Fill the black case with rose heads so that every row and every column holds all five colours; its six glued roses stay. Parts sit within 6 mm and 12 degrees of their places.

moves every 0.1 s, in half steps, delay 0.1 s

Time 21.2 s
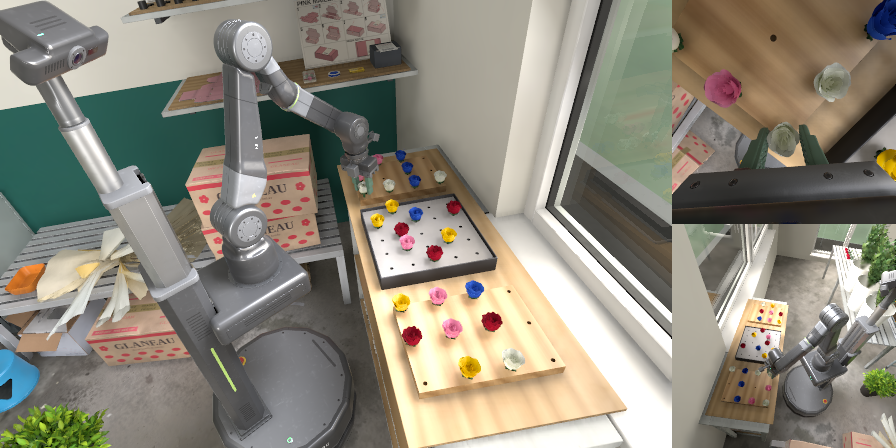C537 R499666511508599509579500439038e439540477

R505414469
R508426439
R512446416500500500497
R515466402500500500496
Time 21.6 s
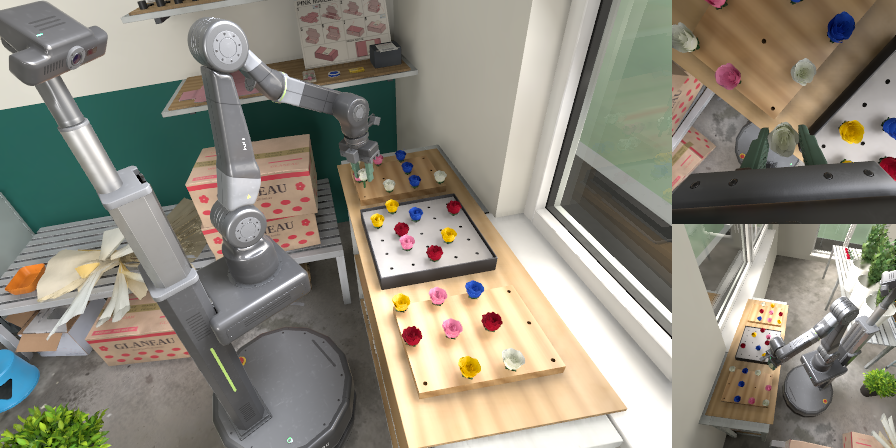C537 R500649501508599510579500439036e429536466

R516482396500500500508
R516494394498500500508
R516500394
R516502394
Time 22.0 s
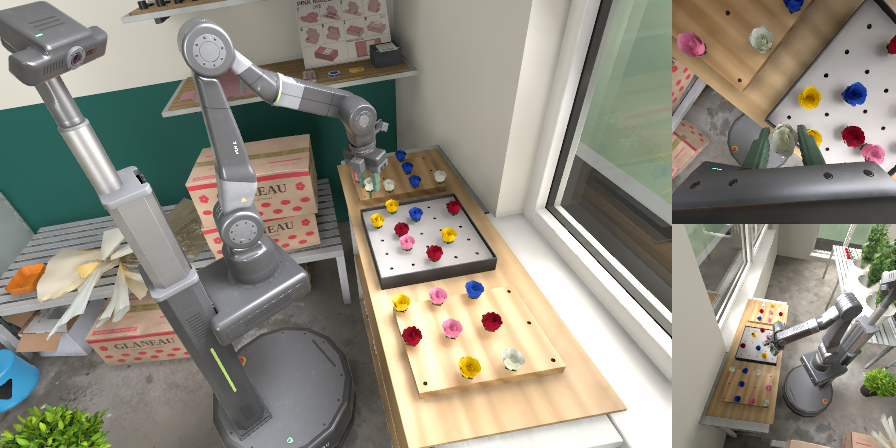C537 R504646475507599510579500439035e425535458

R516506396
R515522404
R512536418
R507544449
